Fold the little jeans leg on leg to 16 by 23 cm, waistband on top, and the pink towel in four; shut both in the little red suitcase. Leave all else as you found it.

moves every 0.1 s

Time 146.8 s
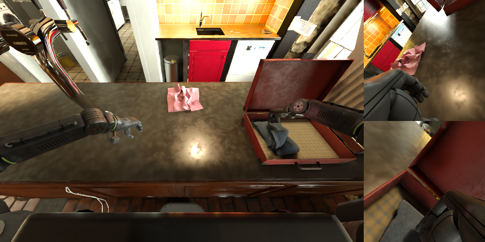C552 R625638352501598483494517598000t518537567i515538604m505536563r492534556l482532551e619558271 L445623327500600500436500423035t513485604i518437605m503437605r489437602l477435592e376565259 E500552

R502511501
R501515499
R501520498
R501522496
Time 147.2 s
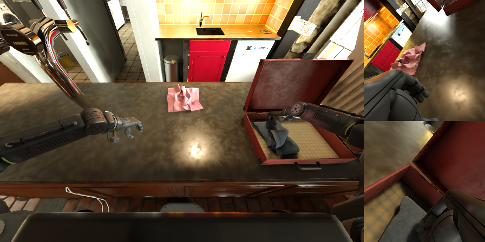C552 R626644353501598483492517598000t518537567i515538604m505536563r492534556l482532551e618561273 L445623327500600500436500423035t513485604i518437605m503437605r489437602l477435592e376565259 E500552

R502520496
R503514493
R504508491500499500500
R505503487e504498494
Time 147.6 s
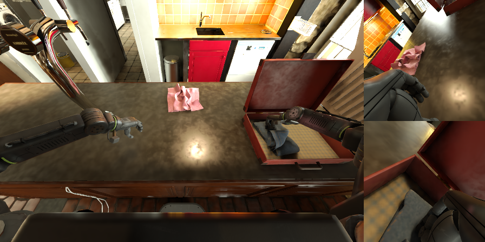C552 R627649351501599483492517598000t518537567i515539604m505536563r492534556l482532551e617564273 L445623327500600500436500423035t513485604i518437605m503437605r489437602l477435592e376565259 E500552

R507501482e507495490
R507500478
R508499477
R509496479
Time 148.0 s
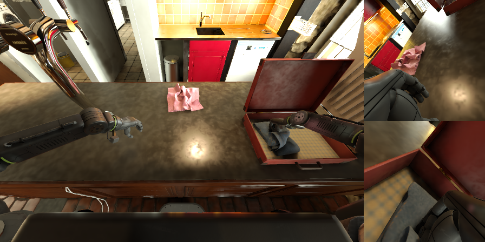C552 R630649345502599483491517598000t518537567i515539604m505536563r492534556l482532551e620562268 L445623327500600500436500423035t513485604i518437605m503437605r489437602l477435592e376565259 E500552

R509493480i499502501
R510489482
R509488483500500500500i499503501
R510487483
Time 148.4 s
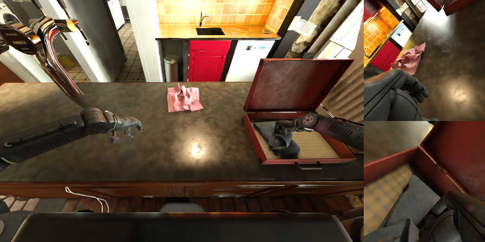C552 R633645338502599483491517598000t518537567i514541605m505536563r492534556l482532551e623559262 L445623327500600500436500423035t513485604i518437605m503437605r489437602l477435592e376565259 E500552

R510488483
R510489483i500499500
R510490482
R511491482
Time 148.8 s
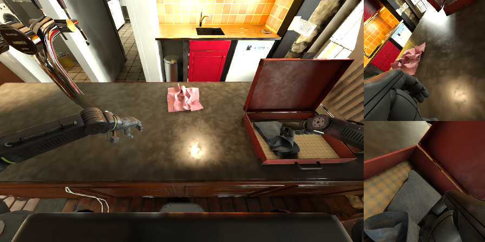C552 R637642333502599483491517598000t518538567i514541605m505536563r492534556l482532551e625557256 L445623327500600500436500423035t513485604i518437605m503437605r489437602l477435592e375565259 E500552

R512492482
R512495483
R512498483
R511501483
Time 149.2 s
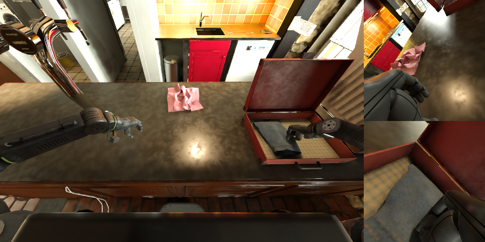C552 R641641327502599483491517598000t518538567i514540605m505536563r492534556l482532551e627557250 L445623327500600500436500423035t513485604i518437605m503437605r489437602l477435592e375565259 E500552

R512504483
R512506483
R512508483
R511508483
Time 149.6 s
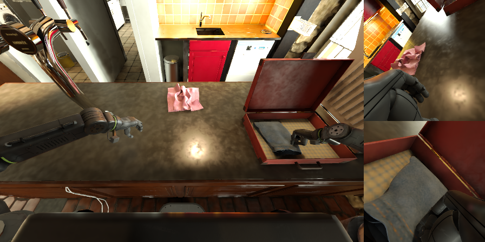C552 R646643322501599483491517598000t518538567i514540605m505536563r492534556l482532551e628557247 L445623327500600500436500423035t513485604i518437605m503437605r489437602l477435592e375565259 E500552

R511507483
R510506483
R509505484
R507504487
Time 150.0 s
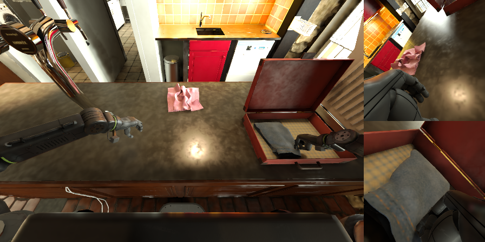C552 R649645316501599483491517598000t518538567i514541605m505536563r492534556l482532551e628557245 L445623327500600500436500423035t513485604i518437605m503437605r489437602l477435592e376565259 E500552

R505503489
R503502493i500499500
R501501495
hold
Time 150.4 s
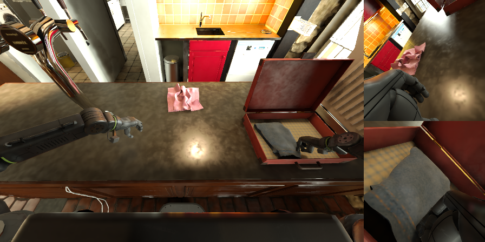C552 R650646314501599483491517598000t518538567i514540605m505536563r492534556l482532551e628557244 L445623327500600500436500423035t513485604i518437605m503437605r489437602l477435592e376565259 E500552

Ri500499500
Ri500499500
hold
R501496499
R503490499501500500500
R504481499502500500500
R504473500503500500500
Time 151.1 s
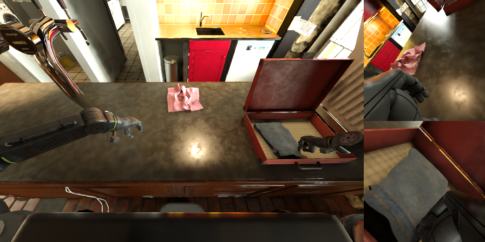C552 R651644314502599484491516598000t518538567i515539604m505536563r492534556l482532551e628556242 L445623327500600500436500423035t513485604i518437605m503437605r489437602l477435592e375565259 E500552

R504467500503501500500i500501500
R501465501503502500500
R497464501503502500500
R493465502503503500500
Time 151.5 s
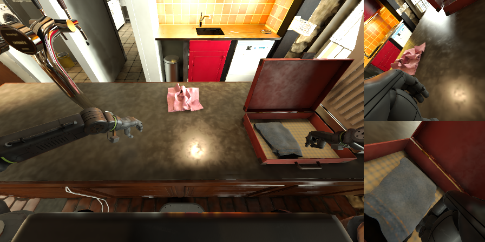C552 R652632315501599487493513599000t518537567i515538604m505536563r492534556l482532551e629553236 L445623327500600500436500423035t513485604i518437605m503437605r489437602l477435592e375565260 E500552

R489465503503503500500i500501500
R485466504503504501500
R482469504503504501500
R481472504503503501500i500501500
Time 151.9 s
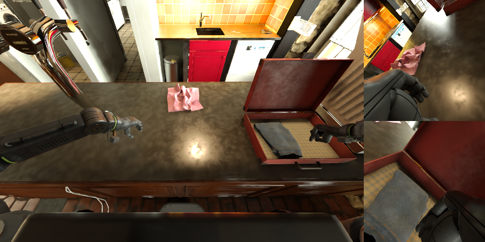C552 R648622316501600490497510599000t518537567i515538604m505536563r492534556l482532551e629551230 L445623327500600500436500423035t513485604i518437605m503437605r489437602l477435592e375565260 E500552

R482477504502502500500
R485482503502502500500e500502494 Le500500500
R489489502i500501500
R494494501
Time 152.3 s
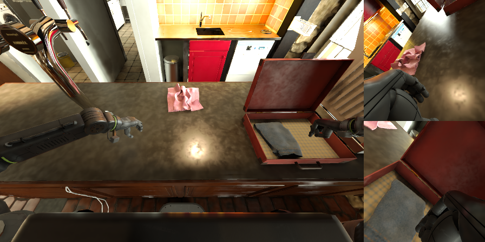C552 R643614318501600493500507600000t518537567i515538604m505536563r492534556l482532551e629551228 L445623327500600500436500423035t513485604i518437605m503437605r489437602l477435592e376565260 E500552

hold
R499499499
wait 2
Rt500500502i499503501
Rt499499513i498515504m500501509r500499504
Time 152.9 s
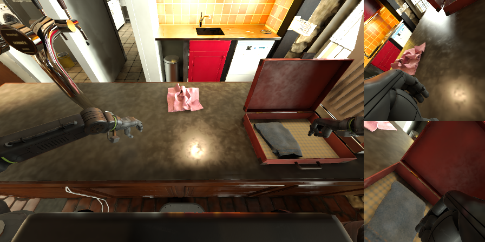C552 R642614318500600493500507600000t518537568i515539604m505536563r492534556l482532551e629551227 L445623327500600500436500423035t513485604i518437605m503437605r489437602l477435592e376565260 E500552

Rt497486531i498533504m499508526r499501521l500498512
Rt496462535i502540502m498532540r498523542l499509532
Rt496454523i503534498m499551532r498545542l495536539
Rt498465507i504525496m499545516r499554525l494553524
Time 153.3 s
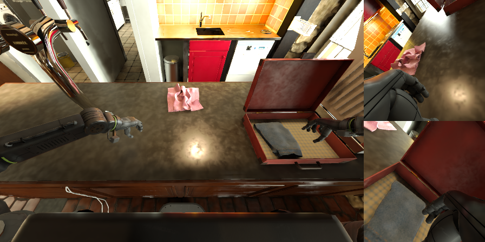C552 R642614318500600493500507600064t513499605i516579607m503573605r490563602l479551589e629551227 L445623327500600500436500423035t513485604i518437605m503437605r489437602l477435592e376565260 E500552

Rt499483498m500524501r500533506l497544506
Rm500509500r500515498
Rm500504500r500507498l501508497
Rl500505497
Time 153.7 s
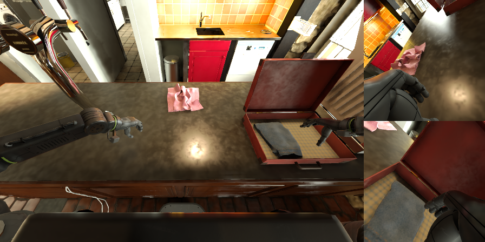C552 R642614318500600493500507600080t513490603i517588605m503589605r490587602l477584588e629551227 L445623327500600500436500423035t513485604i518437605m503437605r489437602l477435592e376565260 E500552

Rr500503500
hold
hold
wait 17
R490498501t500510501i500494501m500494500r500494500l500495503 L502499503500498499500i500501500l500501500
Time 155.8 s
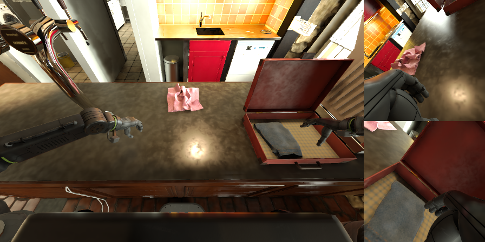C552 R642614318500600493500507600080t513490603i517588605m503590605r490590602l477586587e629551227 L445623327500600500436500423035t513485604i518437605m503437605r489437602l477435592e376565260 E500552

R478496503501500500500t500516501i500489501m500489500r500489500l500490505 L505498507500497499500
R463495508502499500500t500515501i500489500m500488500r500488500l500490505 L509497513501494500500t500499500
R453494511t500513500m500488500r500489500l500489503 L512496517501493500500
R446494514502498500500t500513500i500493499m500488500r500488500l500489501 L514496519501491500500
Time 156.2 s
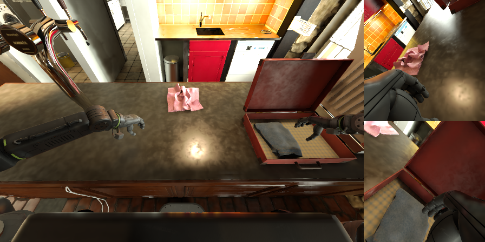C552 R632613321501600495499505600057t513506604i517575605m503577605r490577602l477575592e629551228 L447622331500600500440500420034t513484604i518438605m503437605r489437602l476435592e377568264 E500552

R444493515502498501500t500506500i500489500m500488500r500488500l500493500 L515495520501491499500
R444494516502498501500t500506500i500488500m500489500r500490500 L515495521502490499500
R445495517503498501500i500495500m500495500r500495500l500497500 L515495521502491500500
R446496518503498500500t500500499m500499500r500497500 L515495520501491500500
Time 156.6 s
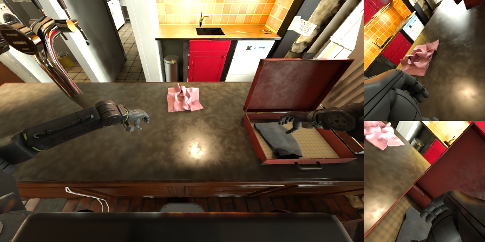C552 R613611327500600497497503600037t513515604i517564605m503564605r490565602l477567592e629551233 L453621339501600501450502414034t513484604i518438605m503437605r489437602l476435592e382571271 E500552

R447497519503498500500t501510498i500495499m500497499 L515495520501491500500
R448497520502498500500t500501500i500498500m500499500 L515495520501491500500e517504523
R448498521502497501500t500508499i500495499m500497499 L515496521502491500500e517504522
R449499522502496501500t499496501i500501500m500500501 L515495521502491500500e518505521
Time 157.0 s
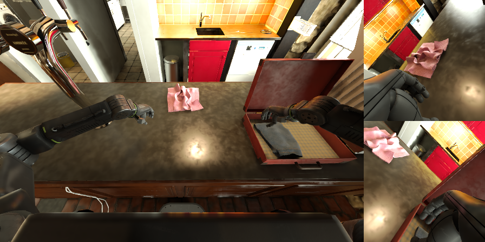C552 R595610334501600500495500600030t513519604i517562605m503563605r490564602l477565592e628553244 L458619346500600502459502409034t513484604i518438605m503437605r489437602l476435592e388573278 E500552

R450499523502496501500 L515496520502490499500
R450499524502496500500e489502544 L515495520501490499500
R450500525502496500500 L515495520501491500500
R451500527502496500500m500500499 L515495520501491500500
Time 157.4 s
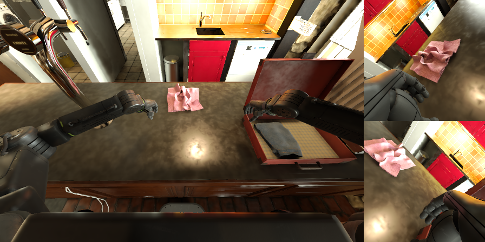C552 R578611343500600502490498599034t512516604i517562605m503563606r490563602l477565592e625554259 L464618353501600503470503405034t513484604i518438605m503437605r489437602l476435592e395576285 E500552

R452501529502496501500 L515495520502491500500
R452501530502495501500 L515495520502491499500
R452501531502495500500 L515495520502491500500
R453502532502495500500 L515495520502491500500
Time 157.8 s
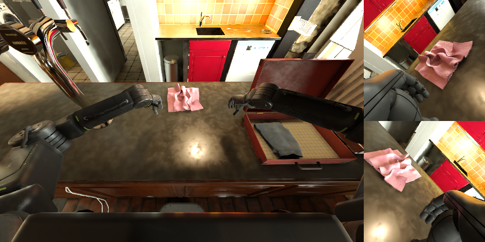C552 R562611354500600503485497599034t512516604i517562605m503563605r490563602l477565592e617556274 L469617361501600505480505402034t513484604i518438605m503437605r489437602l476435592e402577291 E500552

R453502533503496500500e466505543 L515495520501491500500
R454503534503496501500e464503541 L515495520501491500500
R456503535503496501500 L515495520501491499500
R460504533502496500500 L514496518502491500500e525498515
